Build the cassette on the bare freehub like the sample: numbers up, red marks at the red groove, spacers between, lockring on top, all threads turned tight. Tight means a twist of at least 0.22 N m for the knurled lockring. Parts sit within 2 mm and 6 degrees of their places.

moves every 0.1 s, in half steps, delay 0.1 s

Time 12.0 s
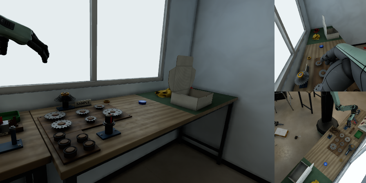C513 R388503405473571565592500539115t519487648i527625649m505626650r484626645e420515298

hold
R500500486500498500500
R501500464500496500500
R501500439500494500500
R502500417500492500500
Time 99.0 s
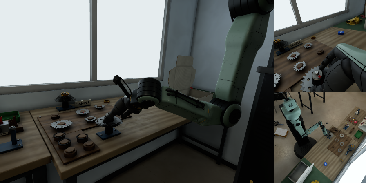C513 R476563402432571515522501597032t520521649i520592650m508553581r486550572e588547393

Rt500501500m500500509r500499507
Rt500504499i500498500m500500508
Rt500506499i501496500m500500503r500500503
Rm500500497r500501497
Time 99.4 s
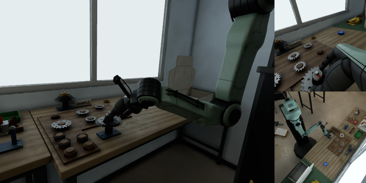C513 R476563402431571515522501597030t520523648i519591650m508552588r486548579e588547393

R500498500t500496500i500502500m500500502r500500501
R500480500t499490501i499508500
R497460501500498500500t499487501i499511500
R480454506500490500500t500488500i500511500
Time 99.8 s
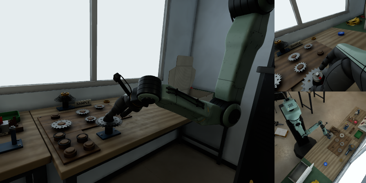C513 R475560402431571514522501598035t519519649i520594650m508552590r486549579e587547392

R459460512500480500500t500489500i500511500
R444482517502472501500t500489500i500511500
R435502519502468501500t500489500i500510500
R432512520502466501500i500507500
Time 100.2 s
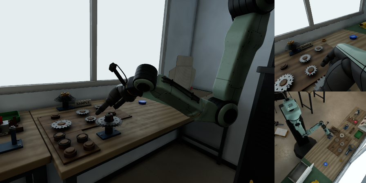C513 R466554404430572503505501600056t519505649i519608650m508552590r486549579e584547392

R432514520502466501500
R432516520502466501500
R432518520502466501500
R434520521502468501500
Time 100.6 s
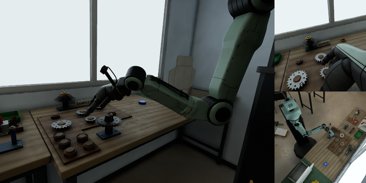C513 R450557407432572486479499598064t519499649i519613650m508552590r486549579e580546394

R436524520500472500500
R440528517499476502500
R445530515501478503500
R456530511502484501500
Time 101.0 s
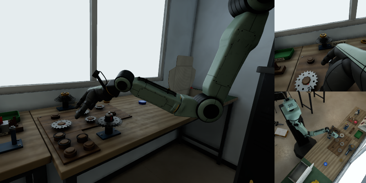C513 R436563411437572472459499591064t519499649i519613650m508552590r486549579e572545396

R467524509500490500500
R482514505500494500500
hold
hold
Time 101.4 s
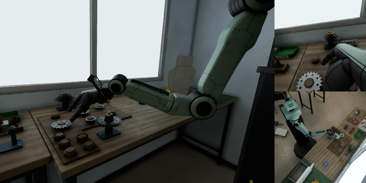C513 R430567412439572468452498588064t519499649i519613650m508552590r486549579e566543398

hold
hold
hold
R486512492
R472522483
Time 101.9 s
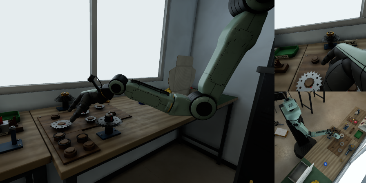C513 R430567412439572468453498588064t519499649i519613650m508552590r486549579e567543398

R467524481
R471524482
R479522488
R486518492
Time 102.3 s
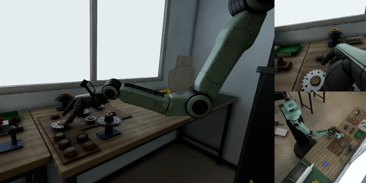C513 R424572408439572468453498588064t519499649i519613650m508552590r486549579e561541397

R494518495
R498520499
hold
R502504501
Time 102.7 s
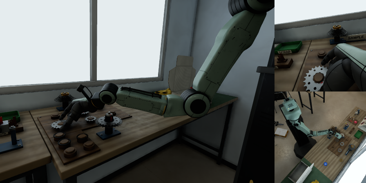C513 R422576407439572468452498588064t519499649i519613650m508552590r486549579e559541397

hold
Rt500503500i500497500
Rt500507500i500493500
Rt500510500i500490500
